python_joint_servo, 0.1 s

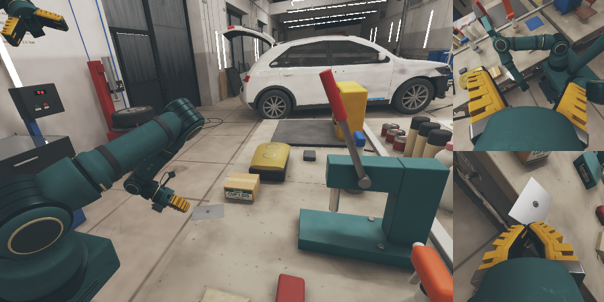R joints 22 66 30 124 69 -99 120, 455 -225 910, 23 -75 -62, -48 -64 60, 0. L joints -27 2 -4 84 33 98 79, 355 43 1516, -28 -72 -63, -80 54 -26, 87. Torso joints 191. Camera -116 -640 1405, 86 34 -39, 32 -94 -10
right.servo_j([0.379, 1.145, 0.522, 2.166, 1.208, -1.719, 2.094])
right.gripper.move(0.000)
left.servo_j([-0.480, 0.031, -0.075, 1.462, 0.577, 1.714, 1.381])
left.gripper.move(0.087)
torso.move(0.191)

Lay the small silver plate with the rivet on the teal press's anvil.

right.servo_j([0.267, 1.168, 0.418, 2.140, 1.241, -1.723, 1.922])
right.gripper.move(0.022)
left.servo_j([-0.480, 0.032, -0.075, 1.461, 0.577, 1.713, 1.381])
